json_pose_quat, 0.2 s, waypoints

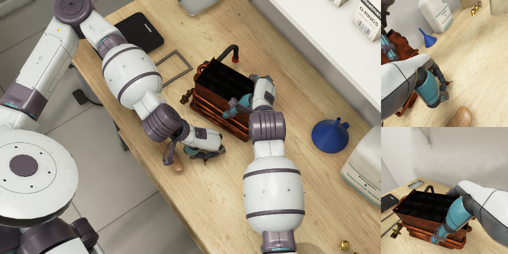R 769 -21 161, -16 54 -83, 95 32 3, 119, tips 25 -12 153, 32 131 153, 6 124 155. L 608 -61 22, -1 1 -100, -89 45 1, 0, tips 24 -46 133, 28 -67 135, 9 -55 82. Camera 265 -552 1464, 23 37 -90, 82 -57 -3
{"right": {"position": [0.769, -0.021, 0.161], "rotation": [0.231, -0.551, -0.780, -0.184], "gripper": 0.119, "thumb": [0.025, -0.012, 0.153], "index": [0.032, 0.131, 0.153], "middle": [0.006, 0.124, 0.155]}, "left": {"position": [0.608, -0.061, 0.022], "rotation": [0.001, 0.525, -0.851, -0.005], "gripper": 0.000, "thumb": [0.024, -0.046, 0.133], "index": [0.028, -0.067, 0.135], "middle": [0.009, -0.055, 0.082]}}

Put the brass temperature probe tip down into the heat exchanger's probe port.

{"right": {"position": [0.769, -0.021, 0.154], "rotation": [0.237, -0.553, -0.779, -0.178], "gripper": 0.103, "thumb": [0.024, 0.003, 0.156], "index": [0.030, 0.122, 0.156], "middle": [0.006, 0.123, 0.155]}, "left": {"position": [0.609, -0.060, 0.023], "rotation": [-0.007, 0.514, -0.858, -0.007], "thumb": [0.024, -0.048, 0.132], "index": [0.028, -0.066, 0.134], "middle": [0.009, -0.054, 0.082]}}
